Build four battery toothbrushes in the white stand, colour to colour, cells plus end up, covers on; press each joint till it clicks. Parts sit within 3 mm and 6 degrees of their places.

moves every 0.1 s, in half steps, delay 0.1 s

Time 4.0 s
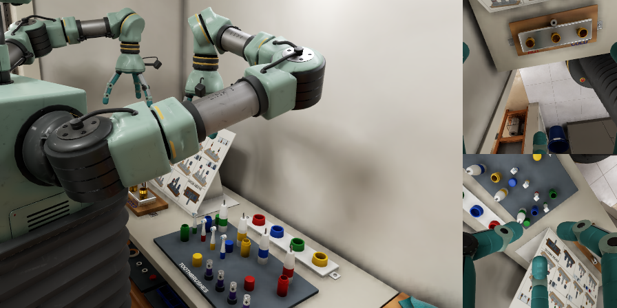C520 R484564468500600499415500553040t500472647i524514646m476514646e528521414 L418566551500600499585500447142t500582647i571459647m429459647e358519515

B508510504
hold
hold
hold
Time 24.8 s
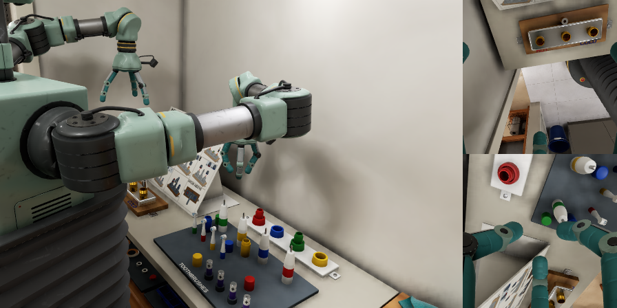C520 R507600490501600501414501449040t500472646i524514646m476514646e529540422 L416565553500600500585500448142t500582647i571459647m429459647e356519518

R413586462499462502500
R434610471499464502500
R454622478499468502500
R471612486499474502500
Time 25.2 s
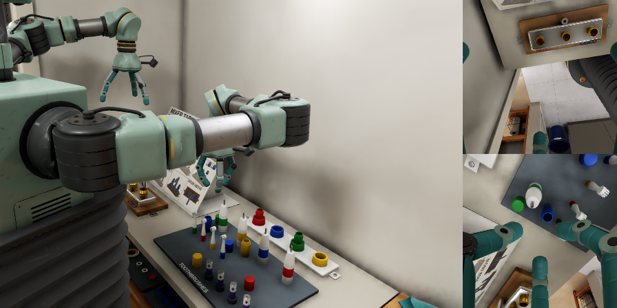C520 R493616484501600500428500431040t500472646i524514646m476514646e528549424 L416565553500600500585500448142t500582647i571459647m429459647e356519518

R484594491500480500500
R492560494
hold
hold
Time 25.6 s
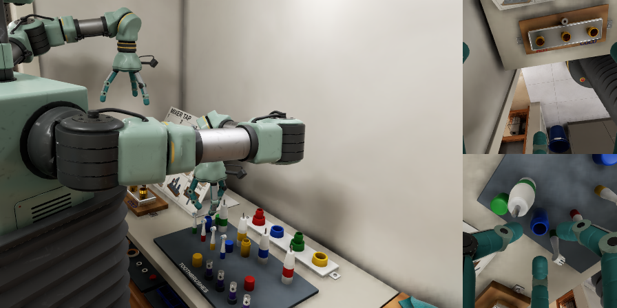C520 R491629483500600500434500425040t500472646i524514646m476514646e527556425 L416565553500600500585500448142t500582647i571459647m429459647e356519518

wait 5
R500496500
hold
hold
hold
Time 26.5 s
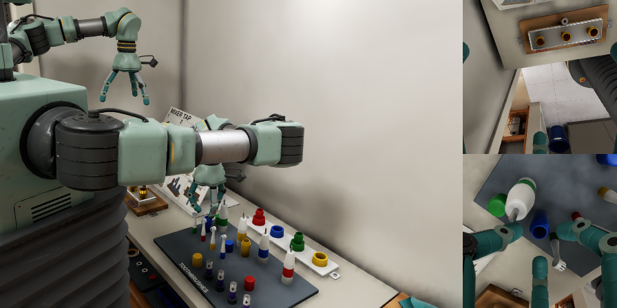C520 R491629484501600500434500425040t500472646i524514646m476514646e527556425 L416565553500600500585500448142t500582647i571459647m429459647e356519518

R500528497t500504500i497499500m503498500
R500554497t500508500i493497500m506496500
R500560497t500503499i496498499m505497499
R500542497t500502500i499499500m502499500
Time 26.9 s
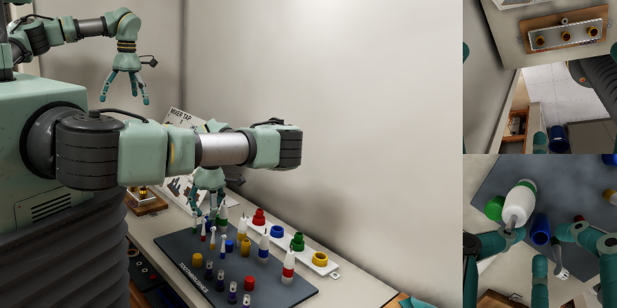C520 R491635484500600500434500425030t500477646i520512646m480511646e527560425 L416565553500600500585500448142t500582647i571459647m429459647e356519518

R500520497t500504500i497498500m504498500
Rt500503501
Rt500504500
Rt500501500i499499500
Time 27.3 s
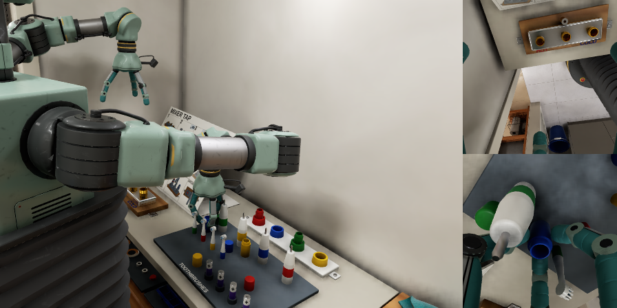C520 R491638484501600500434500425024t500480647i518510646m483510647e526562425 L416565553500600500585500448142t500582647i571459647m429459647e356519518

Rt500505498i494497497m506496497
R501494498t500509496i489494495m511493494
R500474497t500511495i487492493m513492493
R500446497i488493494m512493494
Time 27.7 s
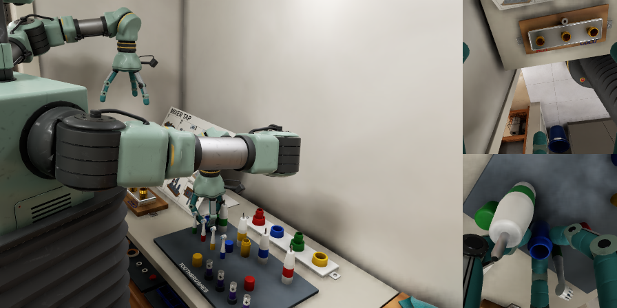C520 R491637484501600500434500425020t500482646i516510645m485508645e526562425 L416565553500600500585500448142t500582647i571459647m429459647e356519518

R500410497m512494494
R500386497
R507370498
R518368499
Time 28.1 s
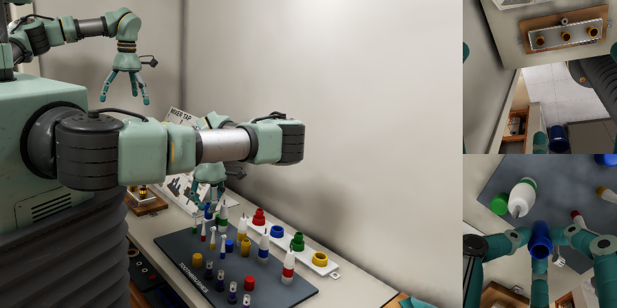C520 R491622484501600500434501425020t500482646i516510645m485508645e528552424 L416565553500600500585500448142t500582647i571459647m429459647e356519518

R547386498
R580412497
R607452498
R622486497
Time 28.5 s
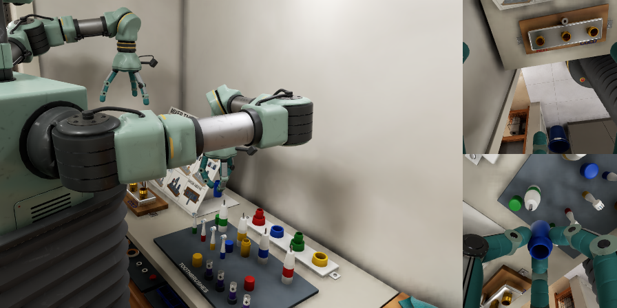C520 R501607484501600500434501425020t500482646i516510645m485508645e530542419 L416565553500600500585500448142t500582647i571459647m429459647e356519518

R627518498
R628538499
R624552498
R620564497i489492494m511495495
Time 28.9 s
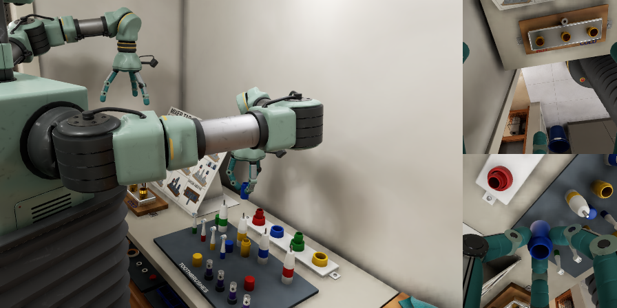C520 R521611484500600500434500425020t500482646i516510645m485508645e533544414 L416565553500600500585500448142t500582647i571459647m429459647e356519518

R612572497
R605578497
R585576497
R562568497
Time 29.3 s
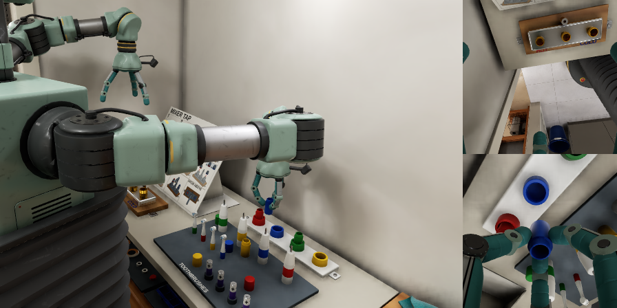C520 R538623483500600500434500425020t500482646i516509645m485509645e534551414 L416565553500600500585500448142t500582647i571459647m429459647e356519518

R534546498
hold
R504506498
hold
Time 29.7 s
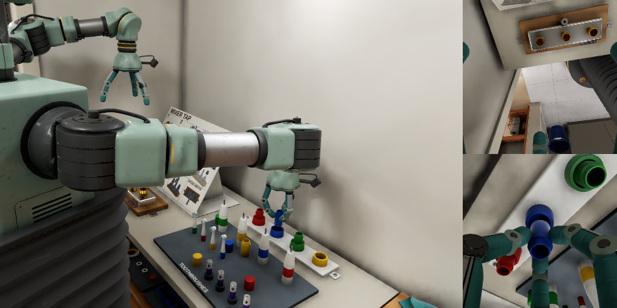C520 R543630483500600500434500425020t500482646i516509645m485509645e533555414 L416565553500600500585500448142t500582647i571459647m429459647e356519518

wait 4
R497498498
hold
R496496499
hold
hold
R497500498
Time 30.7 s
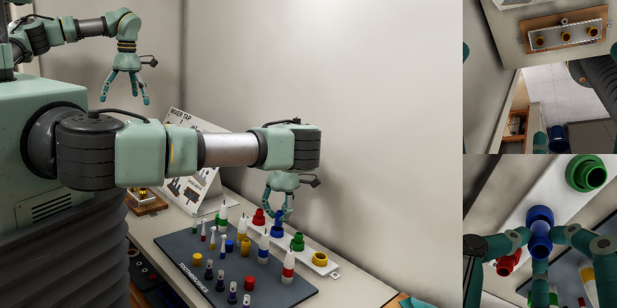C520 R543630483500600500434500425020t500482646i516509645m485509645e533555414 L416565553500600500585500448142t500582647i571459647m429459647e356519518

R496506499501500498500
R496518499
R497530498
R497538498
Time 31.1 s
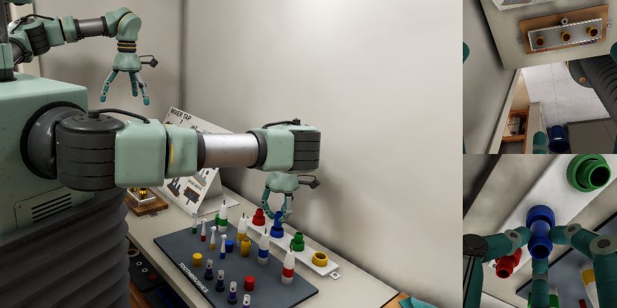C520 R543632484501600500434501425020t500482646i516509645m485509645e533556415 L416565553500600500585500448142t500582647i571459647m429459647e356519518

R500540497
R498530499
hold
hold
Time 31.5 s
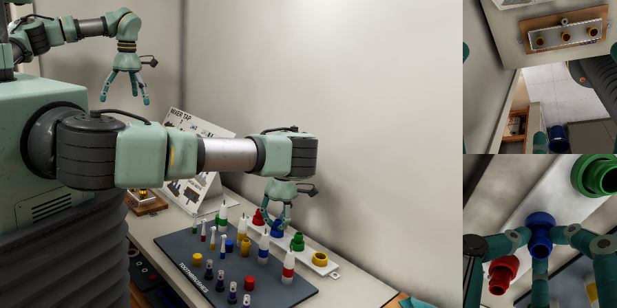C520 R543638484501600501434501425020t500482646i516509645m485509645e532559415 L416565553500600500585500448142t500582647i571459647m429459647e356519518

hold
R498498496t500507497i491494496m508495496
Rt500502499i497498499m503498499
R498496496t500499500i501500500m499500500
R498492496t500498500i502501500m498501500
R500470497t500497500i503502500m497502500
R496444495t500496500i503502500m497503500
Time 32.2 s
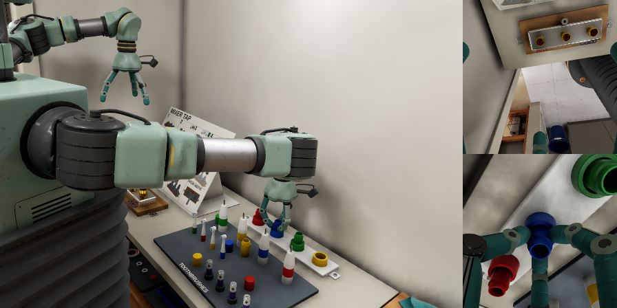C520 R542637483501600500434501425025t500479646i519510646m483510646e532559415 L416565553500600500585500448142t500582647i571459647m429459647e356519518

R483412482501506498500t500493500i506504500m493504500
R468396463500512500500m494504501
R452390444500520500500i504502501m495503501
R441394428499528502500t500498501i502501501
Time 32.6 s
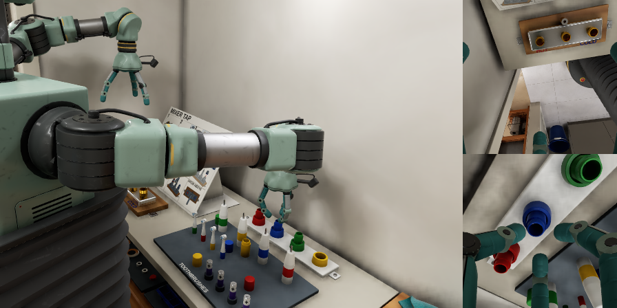C520 R540625481502600501431502427037t500473646i523513646m478513646e536550409 L416565553500600500585500448142t500582647i571459647m429459647e356519518

R430406417499534502500m498501500
R425424411499536502500
R420460407499538502500m499500500
R421502408500538503500
